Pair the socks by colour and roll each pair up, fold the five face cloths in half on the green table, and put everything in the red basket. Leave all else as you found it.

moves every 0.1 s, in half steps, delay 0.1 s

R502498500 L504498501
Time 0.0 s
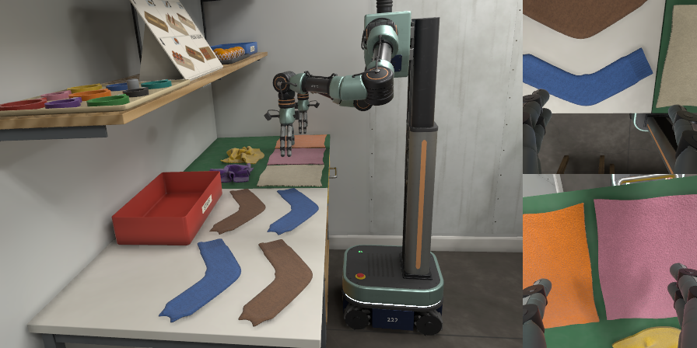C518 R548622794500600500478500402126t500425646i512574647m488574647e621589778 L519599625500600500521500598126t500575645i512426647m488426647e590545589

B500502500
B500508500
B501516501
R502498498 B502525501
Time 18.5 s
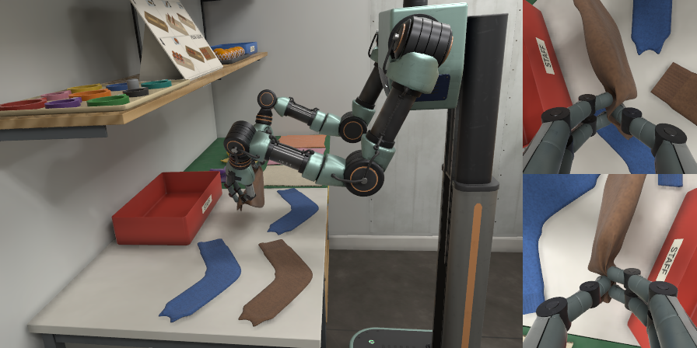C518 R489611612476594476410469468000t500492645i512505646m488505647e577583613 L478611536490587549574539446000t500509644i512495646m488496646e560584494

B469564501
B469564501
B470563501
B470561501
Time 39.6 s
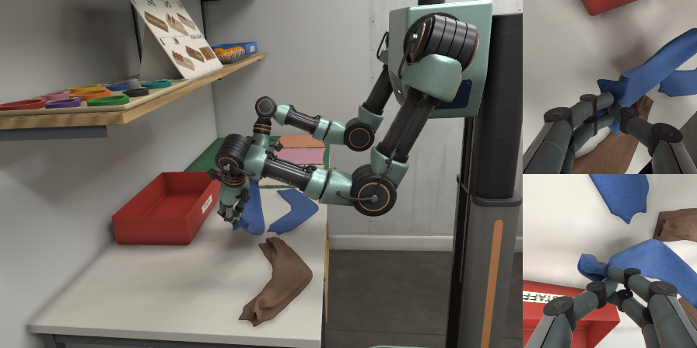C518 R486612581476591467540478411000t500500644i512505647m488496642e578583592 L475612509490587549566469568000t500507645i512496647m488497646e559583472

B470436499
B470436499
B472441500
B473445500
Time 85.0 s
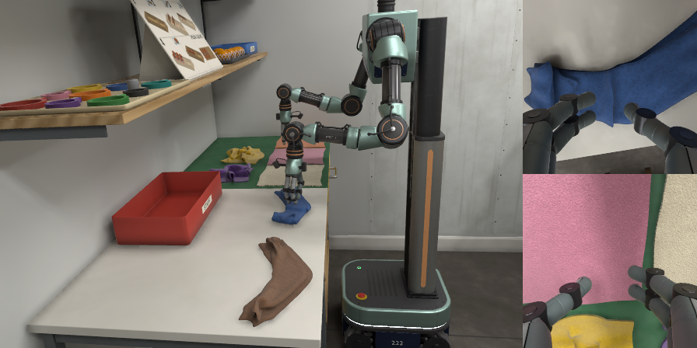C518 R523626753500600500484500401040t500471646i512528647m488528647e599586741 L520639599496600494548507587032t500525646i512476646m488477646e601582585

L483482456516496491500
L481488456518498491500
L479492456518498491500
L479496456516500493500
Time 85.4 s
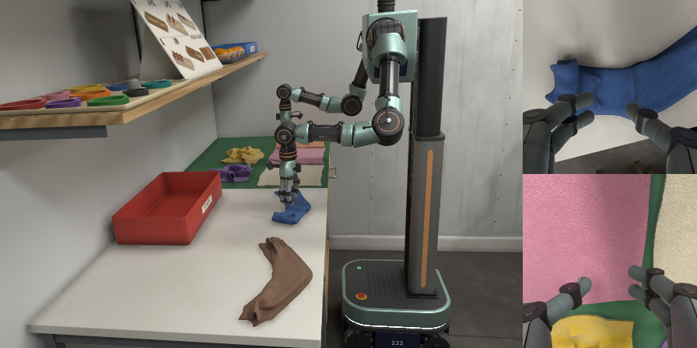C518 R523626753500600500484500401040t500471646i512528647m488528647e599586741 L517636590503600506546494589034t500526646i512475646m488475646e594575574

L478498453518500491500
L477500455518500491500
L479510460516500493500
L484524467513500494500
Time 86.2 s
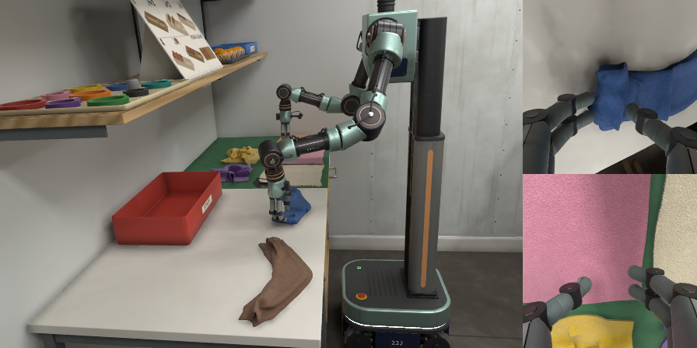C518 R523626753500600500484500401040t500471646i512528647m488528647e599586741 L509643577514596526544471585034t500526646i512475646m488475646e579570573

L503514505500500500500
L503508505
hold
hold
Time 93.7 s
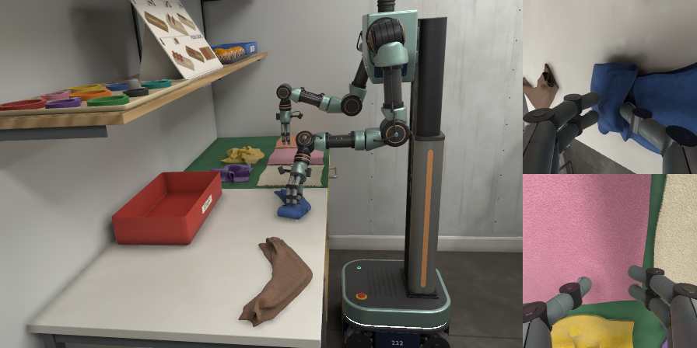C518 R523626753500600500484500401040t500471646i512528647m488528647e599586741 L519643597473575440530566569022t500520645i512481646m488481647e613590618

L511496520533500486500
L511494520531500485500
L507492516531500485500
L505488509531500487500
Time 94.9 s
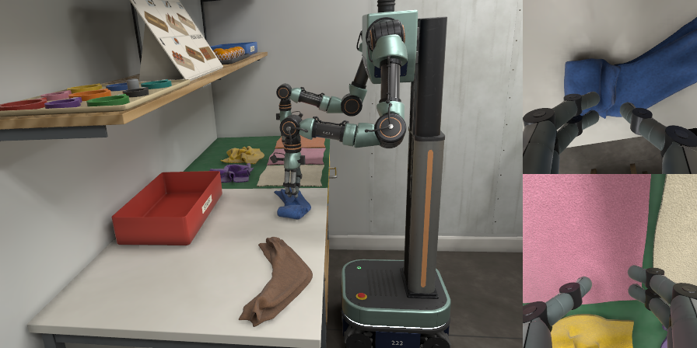C518 R523626753500600500484500401040t500471646i512528647m488528647e599586741 L520633600500600500541500591022t500520645i512481646m488481647e597579580

L490492474511500496500
L495496485
L497498493
L500498500500500500500
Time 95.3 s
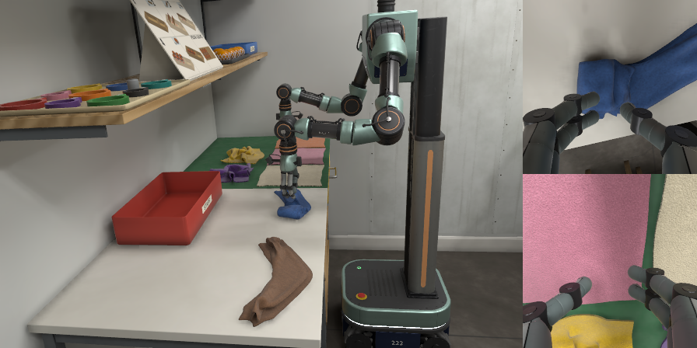C518 R523626753500600500484500401040t500471646i512528647m488528647e599586741 L518632594503600508540492591022t500520645i512481646m488481647e594574573

hold
hold
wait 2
L502498498 B500499500
L503498496 B500498500
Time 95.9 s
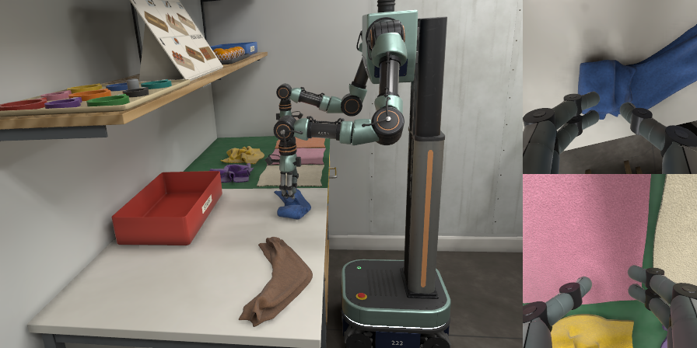C518 R523626753500600500484500401040t500471646i512528647m488528647e599586741 L518632594503600508540492591022t500520645i512481646m488481647e594574573

L501498492 B500496500
L500498490 B500495500
L500496488 B500493500
L499496486 B500491500
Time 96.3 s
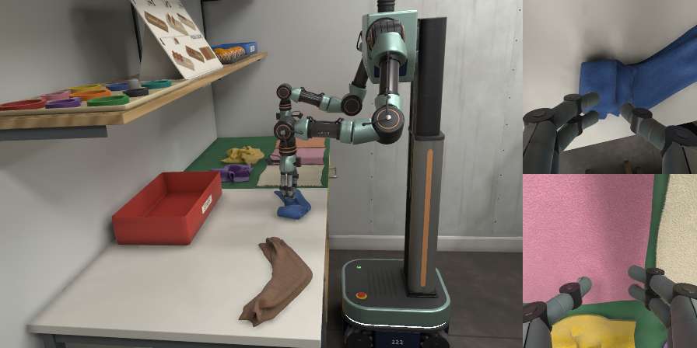C518 R523626755500600500484500401040t500471646i512528647m488528647e599586742 L517632594503600508540492591022t500520645i512481646m488481647e594573573

L499498482 B500490500
L497496481 B500489500
L498498477 B500487500
L496498475 B499486501
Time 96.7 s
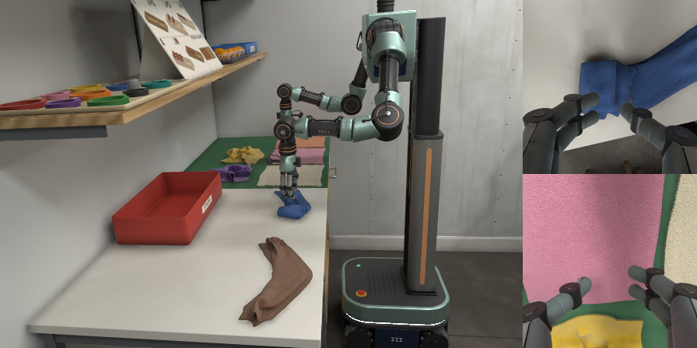C518 R524626759500600500484500401040t500471646i512528647m488528647e600586746 L517632594503600508540492591022t500520645i512481646m488481647e594571574

L496496475 B499486501
L497496471 B500485500
L497498469 B500484500
L495498469 B500483500
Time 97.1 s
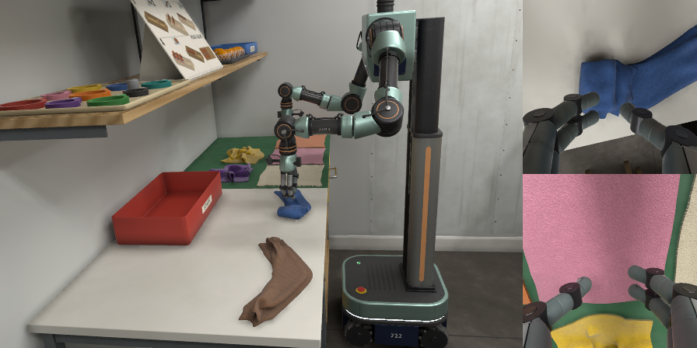C518 R525626765500600500485500401040t500471646i512528647m488528647e601586752 L518632594503600508540492591022t500520645i512481646m488481647e594568577

L493496468 B500483500
L495496469 B500483500
L496498467 B499483501
L497498469 B499484501
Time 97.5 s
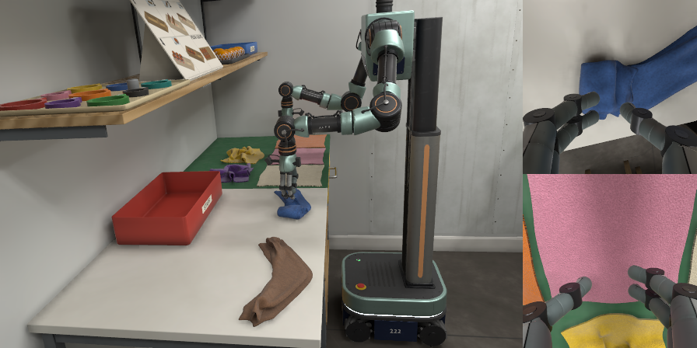C518 R526626772500600500485500401040t500471646i512528647m488528647e602586759 L517632594503600508540492591022t500520645i512481646m488481647e594565581

L497498469 B500484500
L495496469 B500483500
L495496473 B500484500
L497496473 B500485500
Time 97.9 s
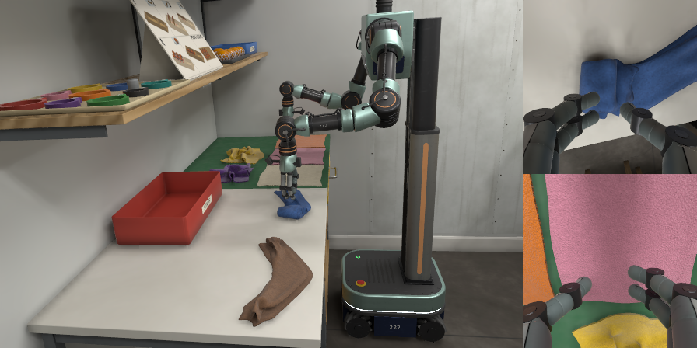C518 R527626779500600500485500401040t500471646i512528647m488528647e604586766 L518632594503600508540491591022t500520645i512481646m488481647e595562586

L499498473 B500487500
L498500475 B500487501
L498498479 B500489500
L497498481 B500490500
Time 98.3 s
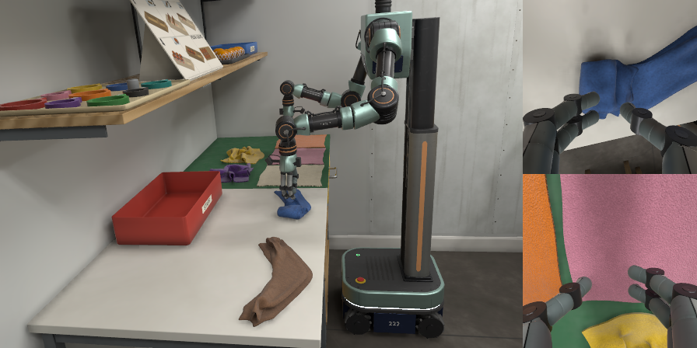C518 R528626784500600500485500401040t500471646i512528647m488528647e605586771 L518632594503600508540492591022t500520645i512481646m488481647e594561591

L497496483 B499491500
L500498486 B500492500
L502496490 B500494500
L501498494 B500496500
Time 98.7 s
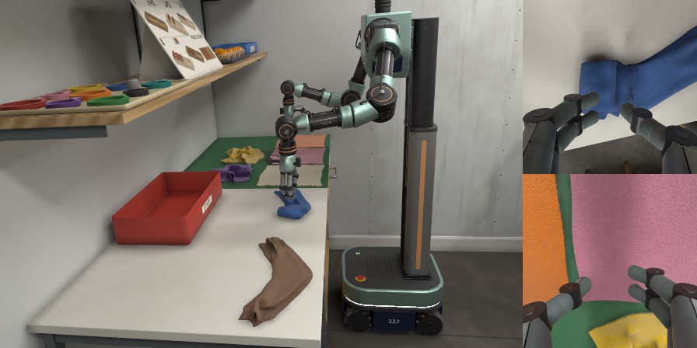C518 R529626788500600500485500401040t500471646i512528647m488528647e605586775 L517632594503600508540492591022t500520645i512481646m488481647e594560594

L501498496
hold
hold
L502498500
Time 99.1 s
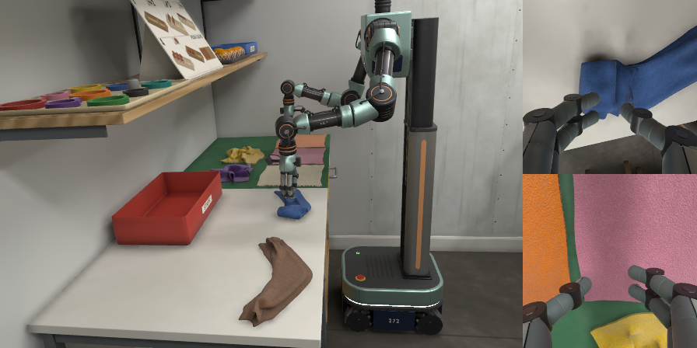C518 R529626789500600500485500401040t500471646i512528647m488528647e606586776 L517632594503600508540492591022t500520645i512481646m488481647e594559595

hold
hold
L501500496502500500500t500503500i500498500m500498500
L498504487502500498500
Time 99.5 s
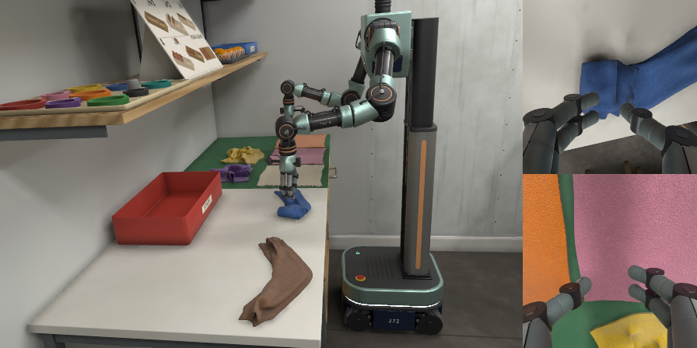C518 R529626789500600500485500401040t500471646i512528647m488528647e606586776 L517632593503600508540492591022t500520645i512481646m488481647e594560595

L494510479505498497500
L491516472507498497500
L490520474509498497500
L494524479509498497500
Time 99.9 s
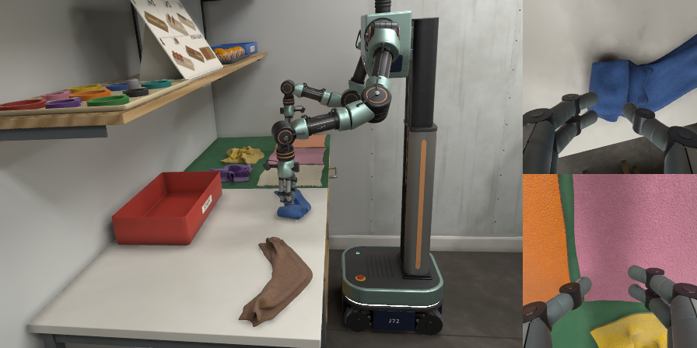C518 R529626789500600500485500401040t500471646i512528647m488528647e606586776 L516635588505599512539487591027t500523645i512479647m488479647e590560597

L498528487507498497500
L501532496
L502530500500498500500
L502528502
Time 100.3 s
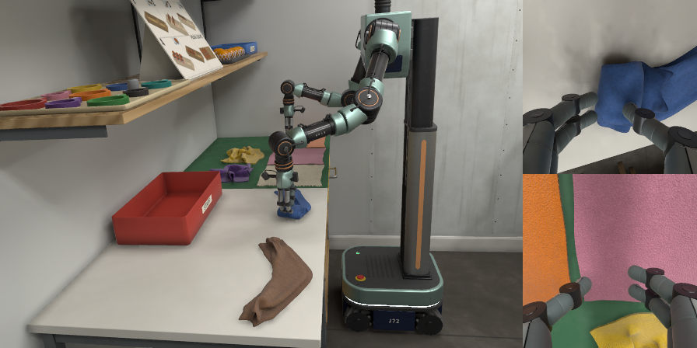C518 R529626789500600500485500401040t500471646i512528647m488528647e606586776 L515642586507598517537482591027t500523645i512479647m488479647e584562602

L502522500500500500500
L502516502
L502510500
L502506500
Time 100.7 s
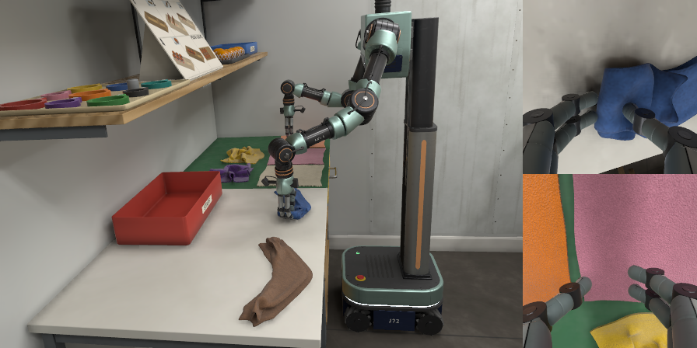C518 R529626789500600500485500401040t500471646i512528647m488528647e606586776 L515646586507598517537481591027t500523645i512479647m488479647e581564605

L502502500
hold
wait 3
L503498505502500498500t500495500i500505500m500505500
L503498505507500497500
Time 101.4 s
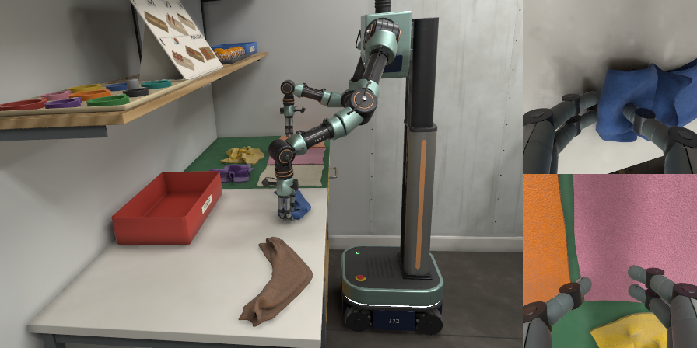C518 R529626789500600500485500401040t500471646i512528647m488528647e606586776 L515647586507598517537481591027t500523645i512479647m488479647e580564605

L503500505509500497500i500505500m500505500
L503500505509500497500t500495500i500505500m500505500
L505498507509500495500i500505500m500505500
L505498507509500495500t500495500i500505500m500506500
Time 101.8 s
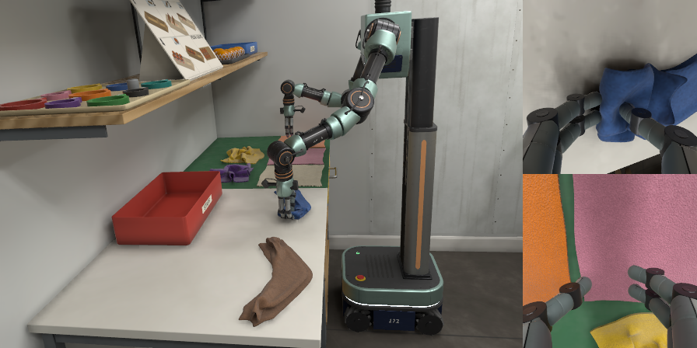C518 R529626789500600500485500401040t500471646i512528647m488528647e606586776 L515648587509597523537476590017t500519645i512484647m488484647e577563606

L505498505509500497500t500495500i500505500m500506500
L503498505509500497500t500495500i500505500m500506500
L503498505509500495500t500495500i500506500m500507500
L505500507509500495500t500494499i500506499m500507499
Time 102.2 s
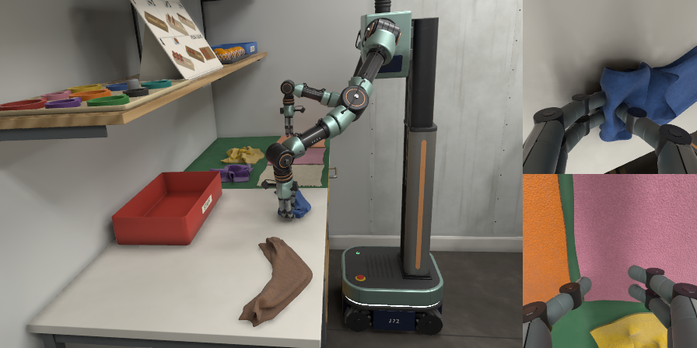C518 R529626789500600500485500401040t500471646i512528647m488528647e606586776 L516647588511595528536469588009t500515646i512488647m488488647e572561608

Lt500499499i500507499m500508499
L503498505i500507499m500509498
Li500507499
Li500508499
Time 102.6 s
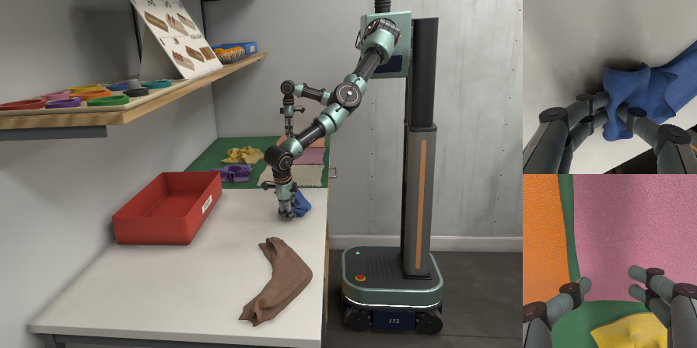C518 R529626789500600500485500401040t500471646i512528647m488528647e606586776 L516648588514593533535464586007t500516647i512492648m488493648e567558609

Lt500494498i500504498m500504498
Lt500490497i500506497m500507497
Lt500487495i500508496m500509496
Lt500487495i500508496
hold
L502496500498498502500
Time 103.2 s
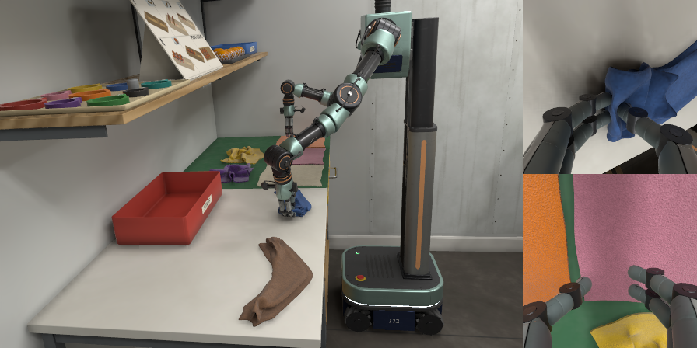C518 R529626789500600500485500401040t500471646i512528647m488528647e606586776 L516647588514593533535464587004t500516646i512494647m488495648e568558609

L502492502493498503500
L504486503487496504500
L506480503482494507500
L506476503478492508500
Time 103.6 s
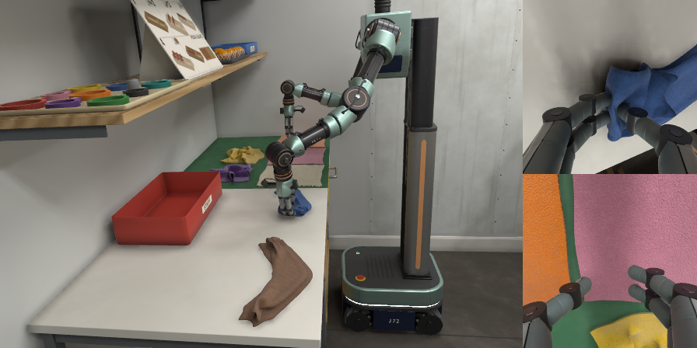C518 R529626789500600500485500401040t500471646i512528647m488528647e606586776 L516646589512595529534469589004t500516646i512494647m488495648e574562607

L505474505474492510500
L501474504472492509500
L503478507474494510500
L503478509474496510500
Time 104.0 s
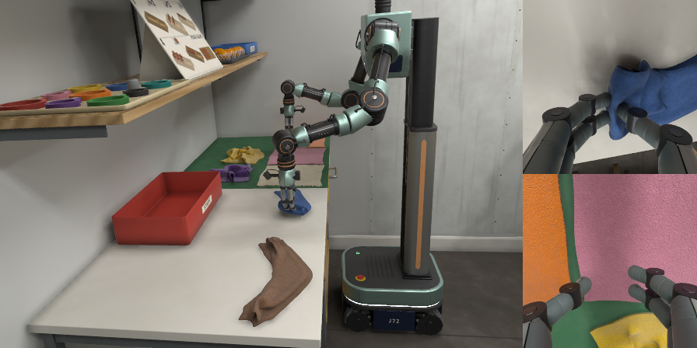C518 R529626789500600500485500401040t500471646i512528647m488528647e606586776 L516641589504600509530491595004t500516646i512494647m488495648e588564601

L504480511474498510500
L506480513472500509500
L507482516472500509500
L507484519472500509500
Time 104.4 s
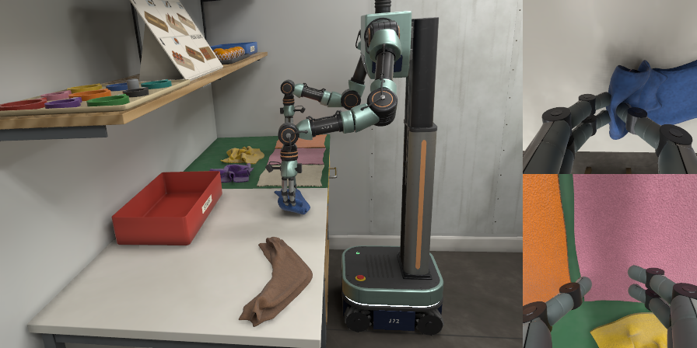C518 R529626789500600500485500401040t500471646i512528647m488528647e606586776 L516638590497599489529512595004t500515646i512494647m488495648e596564598

L507488519472500509500
L508494522470500509500
L508498522470500509500
L510502524472500507500
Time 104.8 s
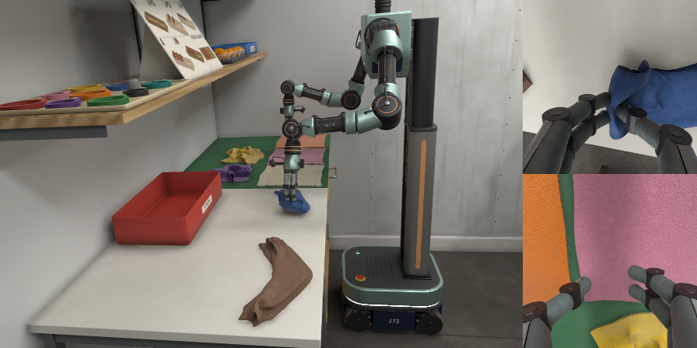C518 R529626789500600500485500401040t500471646i512528647m488528647e605586776 L517636593491595471528531591003t500515646i512494647m488495648e601569602

L510502526472500509500
L509504528470500509500
L511508528470500509500
L511510528470500509500
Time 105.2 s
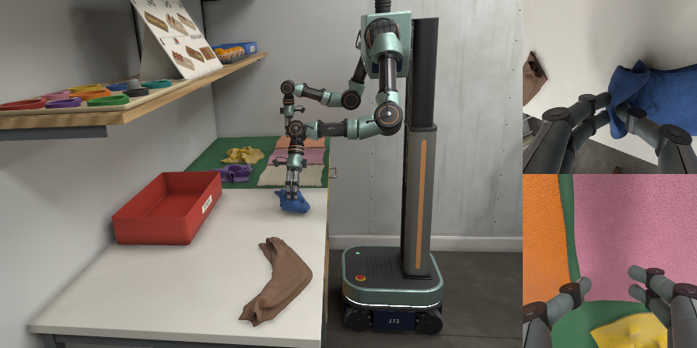C518 R529626789500600500485500401040t500471646i512528647m488528647e605586776 L519637599485585450525553581003t500515646i512494647m488495648e605578613

L512512526472500509500
L510516526474500508500
L508518524477500506500
L505518519479500506500
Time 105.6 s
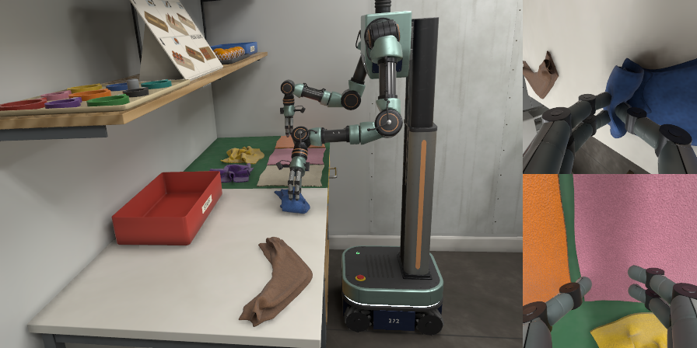C518 R529626789500600500485500401040t500471646i512528647m488528647e605586776 L521640604480573434521569570003t500514646i512494647m488495648e610585628

L505516515483500505500
L506512509489500504500
L503506505
L504502503498500502500
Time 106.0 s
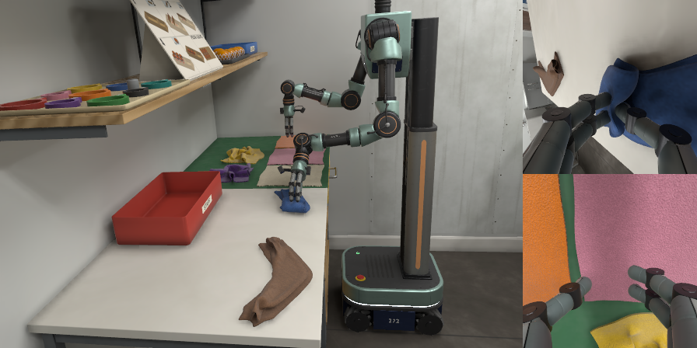C518 R529626789500600500485500401040t500471646i512528647m488528647e605586776 L521643606478565427519576562003t500514646i512494647m488495648e611588638

hold
hold
hold
L500496498502502498500t500491497i500506497m500508496
L500494498t500497498i500499498m500499498
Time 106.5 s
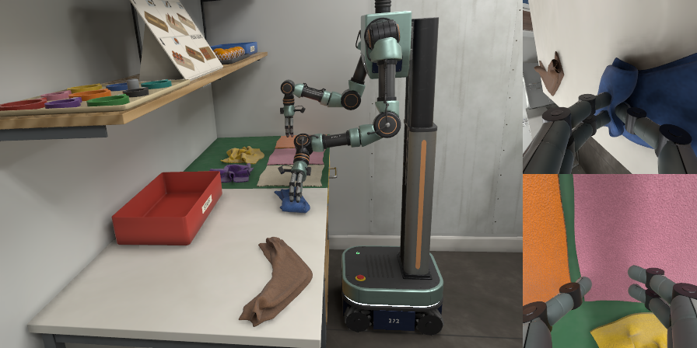C518 R529626789500600500485500401040t500471646i512528647m488528647e605586776 L521643607478564427518577562003t500514646i512494647m488495648e611589639

L502492498504500499500t500503499i500490499m500489498
L502494498504500499500t500506500i500488499m500487499
Lt500506501i500488500m500487500
L500496500i500493500m500493500
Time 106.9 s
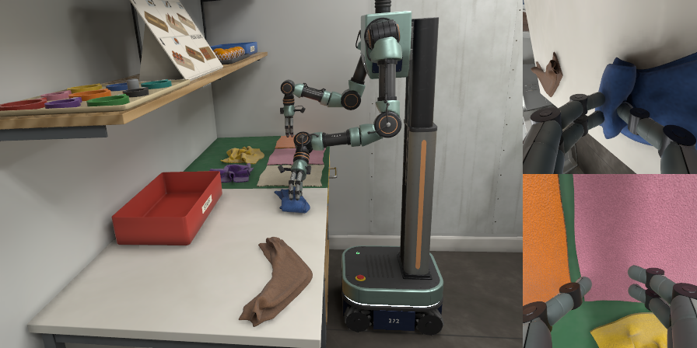C518 R529626789500600500485500401040t500471646i512528647m488528647e605586776 L521642606478567429520575564016t500518645i512485646m488485646e612588637

Li500498500
hold
L502498500m500501500
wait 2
L504498503506500499500
L505500507515500497500
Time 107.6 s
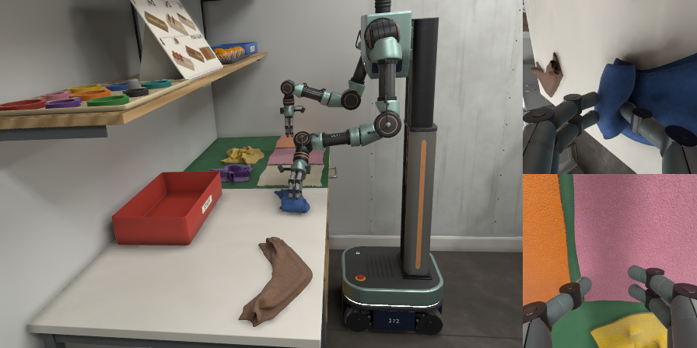C518 R529626789500600500485500401040t500471646i512528647m488528647e605586776 L521642606478567429520575564022t500520646i512481646m488481646e611588637

L504498511521500494500
L506498513528500491500
L507496518532500490500
L509496520534500490500
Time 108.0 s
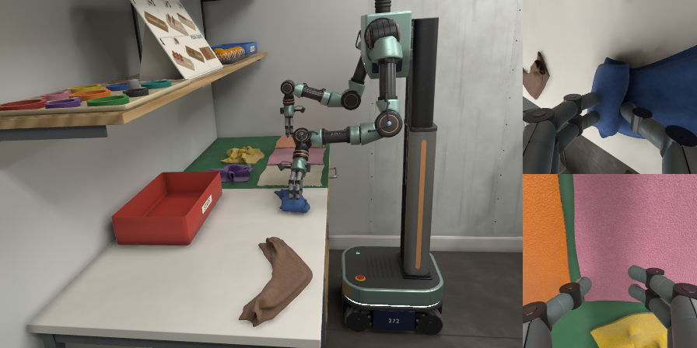C518 R529626789500600500485500401040t500471646i512528647m488528647e605586776 L522643609481577439523564574022t500520646i512481646m488481646e611587632

L507494519534500490500
L507492519534500490500
L505488515534500490500
L503482507532500490500
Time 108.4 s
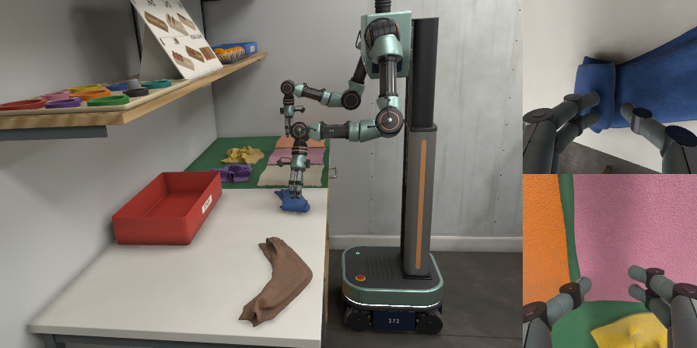C518 R529626789500600500485500401040t500471646i512528647m488528647e605586776 L523642613487591460527542587022t500520646i512481646m488481646e609583622

L502470498532500490500
L501462494530500491500
L499462492530498491500
L498464487530496491500
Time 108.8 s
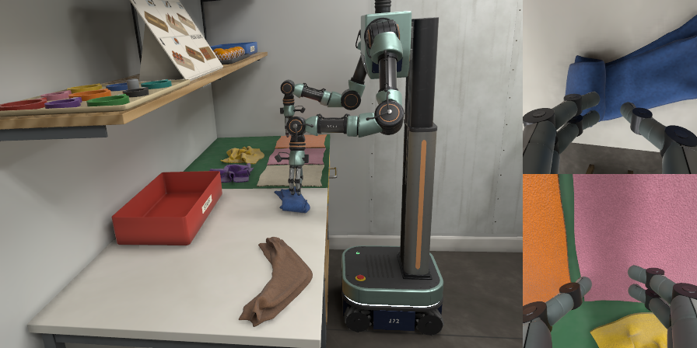C518 R529626789500600500485500401040t500471646i512528647m488528647e606586776 L524637614494598481529520594022t500520646i512481646m488481646e605575609

L494472479528492493500
L493482470527488495500
L490488464525486494500
L491492462521486496500
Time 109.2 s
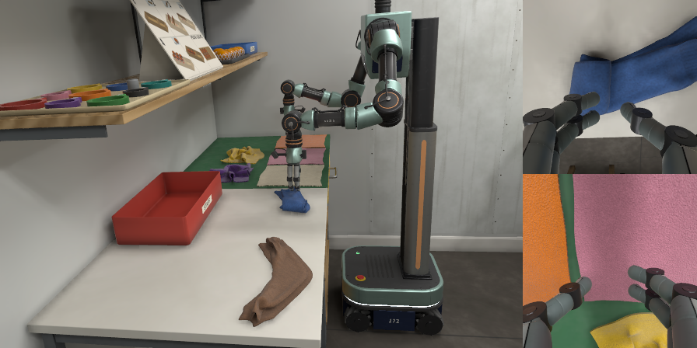C518 R529626789500600500485500401040t500471646i512528647m488528647e606586776 L522632610500600501525499597022t500520646i512481646m488481646e601564597

L493494470515490497500
L497496481508494499500
L499496492
L502498498500500500500
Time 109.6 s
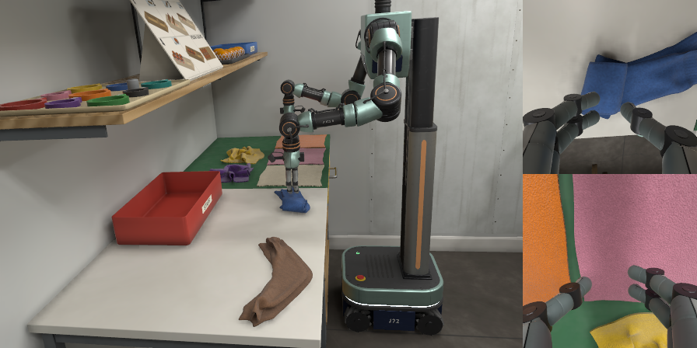C518 R529626789500600500485500401040t500471646i512528647m488528647e606586776 L521631604502599513517487598022t500520646i512481646m488481646e598559594

hold
hold
L501502496502504500500t500503499i500497500m500496500
L498506489502508498500t500504499i500496500m500495500
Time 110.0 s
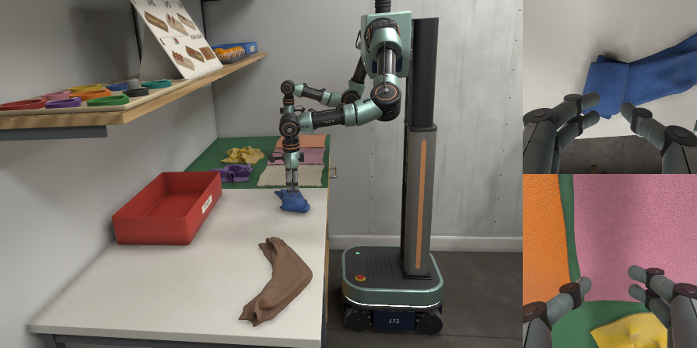C518 R529626789500600500485500401040t500471646i512528647m488528647e606586776 L520631603502599514517486598022t500520646i512481646m488481646e598559594

L495514483504510499500
L495520481506514499500t500502500
L495524481506516499500
L497528485506516499500
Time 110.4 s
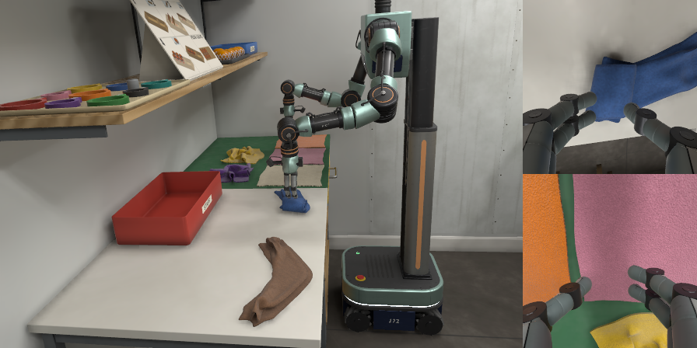C518 R529626789500600500485500401040t500471646i512528647m488528647e606586776 L519634600504598517524483596030t500524645i512477646m488477646e595561596

L499530492504512499500
L502532498502508498500
L502530500
L502528502
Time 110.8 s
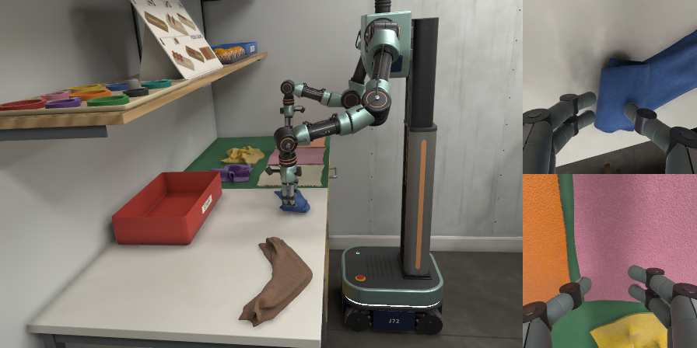C518 R529626789500600500485500401040t500471646i512528647m488528647e606586776 L518640598507598520532479592030t500524645i512477646m488476646e590564601

L502522502
L502516502
L502510500
L504506501
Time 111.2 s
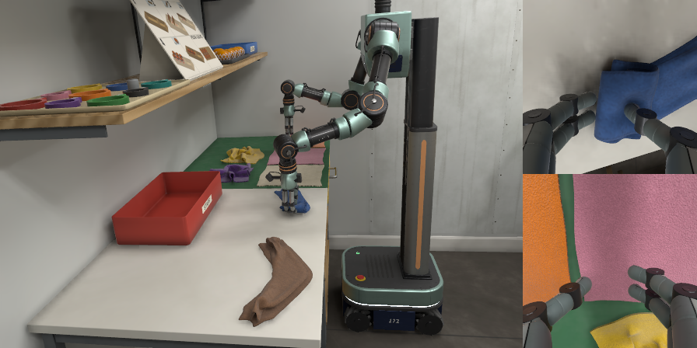C518 R529626789500600500485500401040t500471646i512528647m488528647e606586776 L518646598507598520533478592030t500524645i512477646m488476646e589567604

L504504501
Lt500500501
hold
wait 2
L504504503504500499500t500495500i500504500m500504500
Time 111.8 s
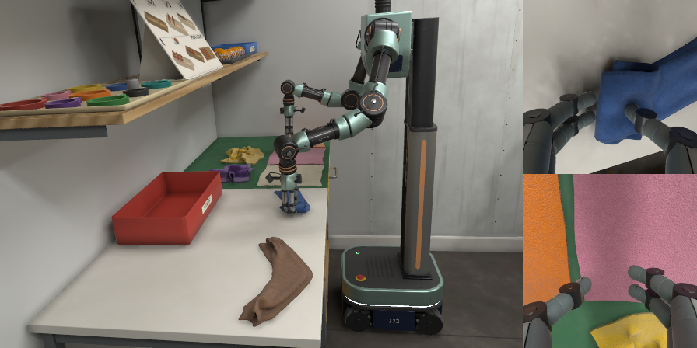C518 R529626789500600500485500401040t500471646i512528647m488528647e605586776 L518647598507598520533478592031t500525645i512477646m488476646e588567604

L503504505509500497500
L505504505511500496500t500495500i500504500m500504500
L505504505509498495500t500495500i500504500m500504500
L505504505511498496500t500495500i500504500m500504500
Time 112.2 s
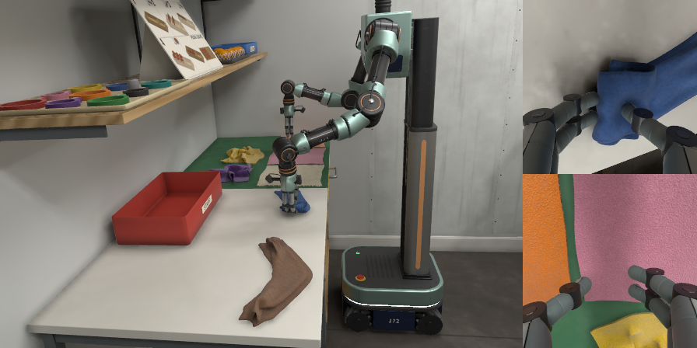C518 R529626789500600500485500401040t500471646i512528647m488528647e605586776 L519647598509596526532473591024t500521645i512480646m488480646e586566604

L505502505511500496500i500504500m500504500
L503502505511500496500t500496500i500504500m500505500
L503504505511500496500t500495500i500504500
L505504505511500496500i500505500m500505500
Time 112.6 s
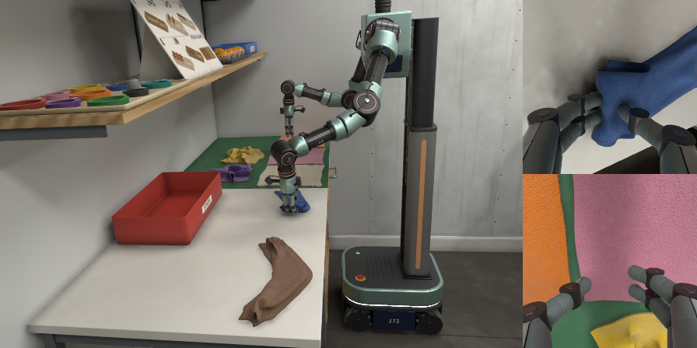C518 R529626789500600500485500401040t500471646i512528647m488528647e605586776 L519647599512593535531463588015t500517645i512485646m488485647e583566606

L505502507511500496500t500501500i500505500m500505500
L505502507511500496500i500505500m500505500
L505504507509500495500t500501500i500506500m500506500
Li500506500m500506500
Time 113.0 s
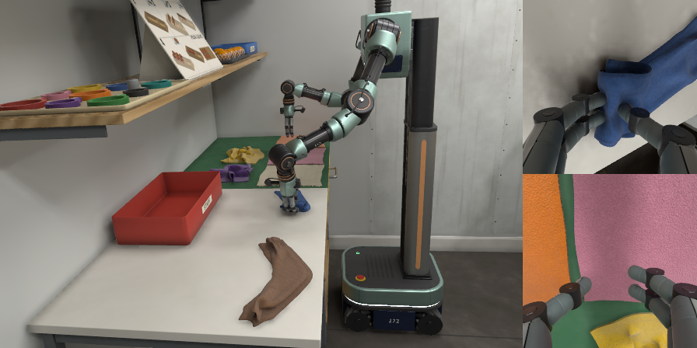C518 R529626789500600500485500401040t500471646i512528647m488528647e605586776 L519647600515589542530455584012t500518646i512489647m488489647e578564607

L503500505502500500500t500499500i500506500m500506500
Li500507499m500507499
Li500507499m500507499
Li500505499m500505499
